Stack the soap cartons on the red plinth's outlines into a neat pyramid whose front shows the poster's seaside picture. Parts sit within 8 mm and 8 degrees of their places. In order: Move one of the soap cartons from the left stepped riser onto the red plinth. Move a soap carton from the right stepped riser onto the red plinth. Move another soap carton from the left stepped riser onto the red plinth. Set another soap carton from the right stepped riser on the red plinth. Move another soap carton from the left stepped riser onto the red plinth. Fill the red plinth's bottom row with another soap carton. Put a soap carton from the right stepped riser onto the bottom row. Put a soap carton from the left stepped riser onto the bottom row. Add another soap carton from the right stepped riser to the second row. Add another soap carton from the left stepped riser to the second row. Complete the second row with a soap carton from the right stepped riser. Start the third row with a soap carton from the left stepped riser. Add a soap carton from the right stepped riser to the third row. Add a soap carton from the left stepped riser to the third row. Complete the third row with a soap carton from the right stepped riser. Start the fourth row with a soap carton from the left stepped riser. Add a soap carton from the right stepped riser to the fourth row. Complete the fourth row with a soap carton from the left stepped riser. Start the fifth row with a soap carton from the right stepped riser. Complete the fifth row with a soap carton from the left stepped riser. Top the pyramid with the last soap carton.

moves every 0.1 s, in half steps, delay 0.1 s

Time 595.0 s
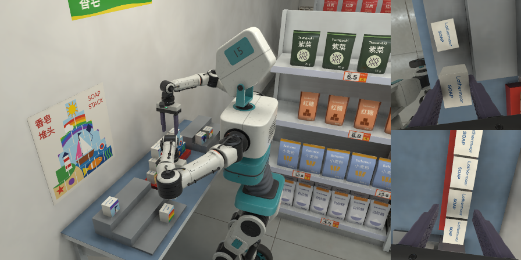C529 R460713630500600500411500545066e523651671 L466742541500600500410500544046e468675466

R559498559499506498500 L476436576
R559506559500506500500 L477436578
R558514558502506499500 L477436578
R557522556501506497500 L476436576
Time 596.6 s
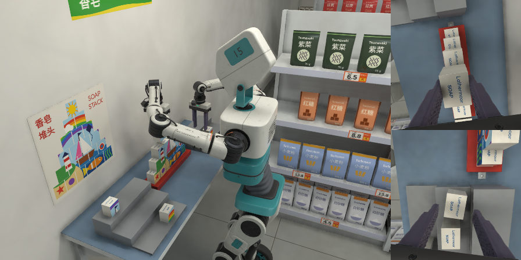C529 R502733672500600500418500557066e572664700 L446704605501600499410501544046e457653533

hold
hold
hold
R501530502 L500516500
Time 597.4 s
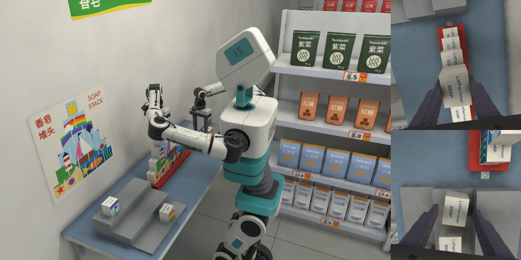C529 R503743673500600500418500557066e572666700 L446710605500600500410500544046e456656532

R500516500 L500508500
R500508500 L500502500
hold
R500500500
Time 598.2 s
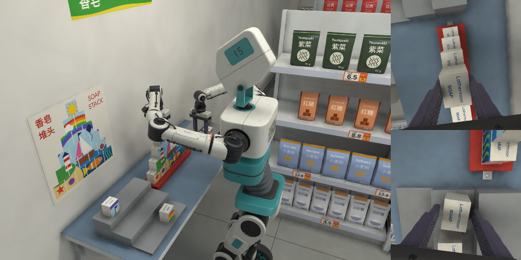C529 R503747673500600500418500557051e571668700 L446711605500600500410500544046e455657532

hold
hold
R500496500500500500493 L500494500
R500482500500500500504 L500472500
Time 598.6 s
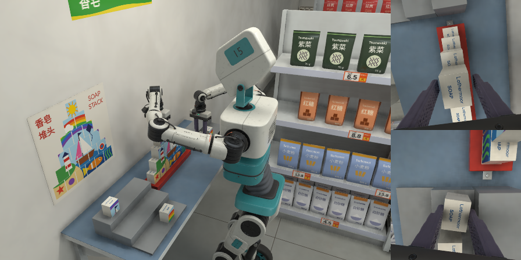C529 R503747673500600500418500557046e571668700 L446712605500600500410500544066e455658532

R499464498 L498448497
R494448494 L489442476
R488436489500498500500 L477452451e499472462
R478434478 L463480426
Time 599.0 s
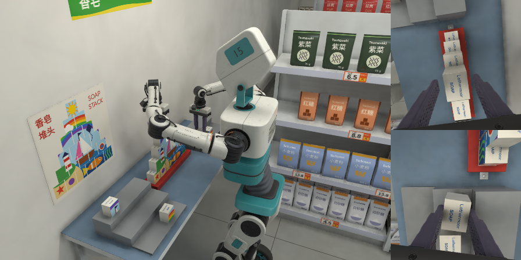C529 R502738672500600500418500557046e572666700 L444702602500600500410500544066e456654531

R468436471500496500500 L454510410500498500500
R463440467 L451526405
R461442463500496500500e453464483 L451530405
R459442465500496500500 L453530404
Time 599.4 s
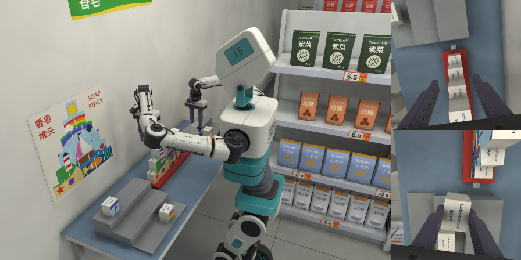C529 R495724665500600500417500555046e564660698 L434703582500600500410500543066e454655514

R459442465500496500500 L452530402e505518422
R461442463500496500500 L451530405e510516426
R461442463500496500500 L451530405e512516435
R458444463501496502500 L451530405
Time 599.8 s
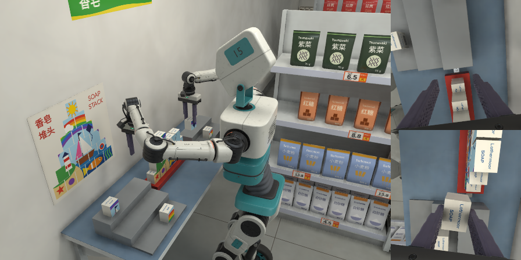C529 R487713658501600500415501553046e553652693 L425709563500600500410500543066e455659496

R458448463501494502500 L451530405
R456458460500494500500 L453530404498498501500
R451472456500496500500 L453530404
R445486450500496500500 L451530405
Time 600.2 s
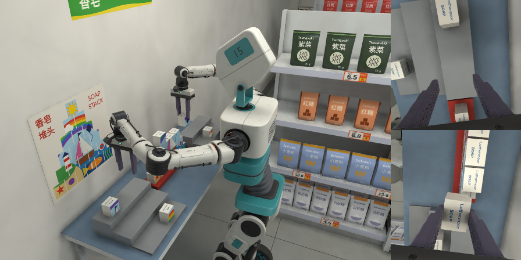C529 R477701648501600500413501549046e542647686 L413717539500600500410500543066e458664483

R444494449499494503500 L451530405
R445498450499494503500 L451528405e516506470
R451500456501494502500 L454528410e513504477
R463500467500496500500 L464522428
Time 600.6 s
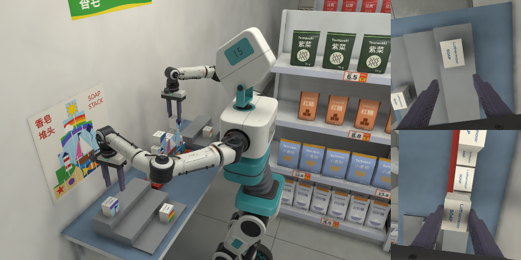C529 R465700637501600500411500546046e530645675 L402724518500600500410500543066e462667475

R476500478 L474516447
R489500491498498501500 L485506474
L496502493
hold
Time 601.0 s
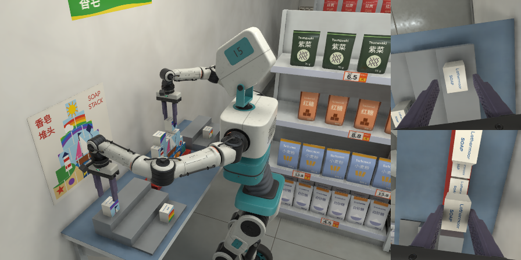C529 R460700633500600500410500544046e524645669 L398727509500600500410500543066e463668473

hold
R500516500 L501530502
R500530500 L504560502
R500532500 L504562502
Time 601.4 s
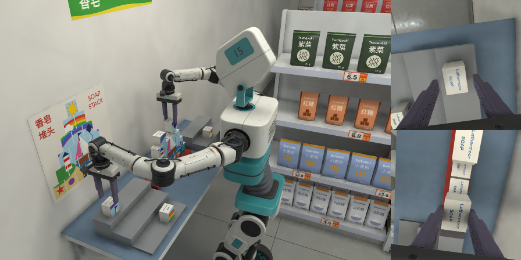C529 R460702633500600500410500544046e524646670 L398731509500600499410500543066e463669473

R500524500 L501546502
R500516500 L500530500
R500508500 L500516500
R500502500 L500506500
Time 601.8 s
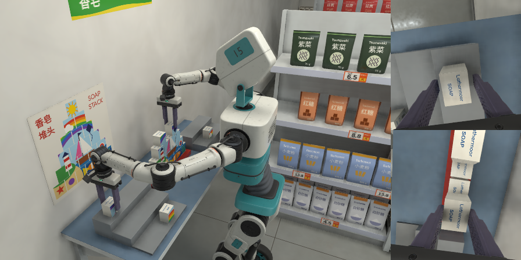C529 R460707633500600500410500544046e524648671 L398740509500600499410500543066e463673472

R500500500
R500502500501500502520 L500500500500498500474
hold
hold
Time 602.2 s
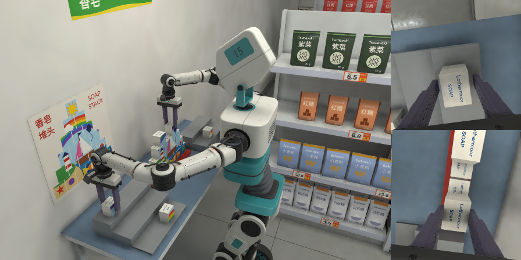C529 R460707633500600500410500544046e524648671 L398741509500600499409500542066e463673472

hold
hold
hold
R500496500 L500496500500500500493
R500482500 L501476504500500500504
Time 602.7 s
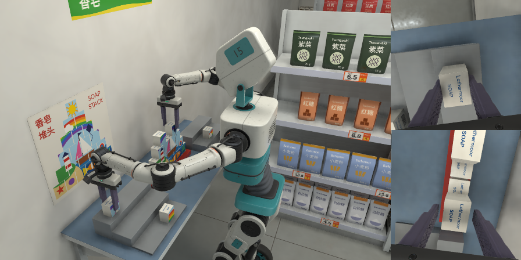C529 R460707633500600500410500544066e524648671 L398741509500600499409500542046e463673472

R501466502 L506454513
R507458507 L518442534e497476507
R516458516e517476503 L528440553e494474509
R527470530 L536444572500502500500e493482514
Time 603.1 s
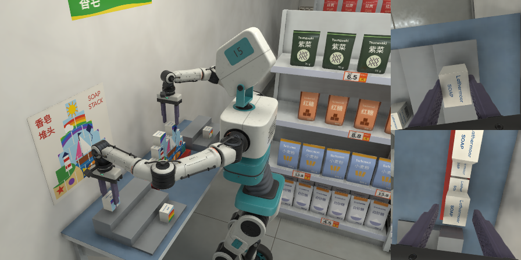C529 R461701634500600500410500544066e525646671 L400733513500600500409500542046e463670473

R539488541 L541452583e488484522
R547512548 L543456586e483480533
R548526550 L542454585e485482534
R548532550 L542454585e483480540
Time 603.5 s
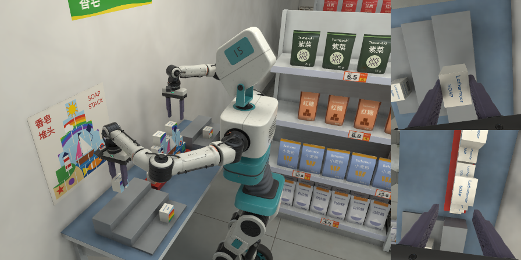C529 R467698641499600500410499544066e533644678 L407723528499600499409500542046e461666478

R548536547 L543454586e484478544
R548540547 L543456586e485478549
R547540548 L542456585e485478553
R547540548 L542454585e487474559
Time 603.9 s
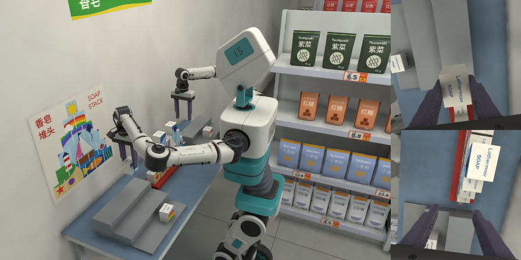C529 R479706653499600500410499544066e545649688 L418712549500600499409500542046e457661488

R547540548 L544454584e489474563
R547540548 L542456585502502499500e496462563
R547538548 L542456585e501454567
R547538548 L542454585e505458572
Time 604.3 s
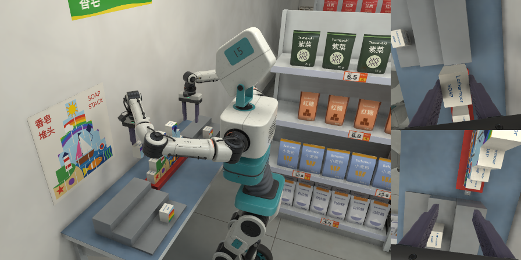C529 R489715664499600500410499544066e558655695 L427702568500600500410500543046e455655501

R547540548 L543454586e508462577
R547540548 L543460586e512468576
R547538548 L543470586e520462576
R546538547 L546482590e523468578
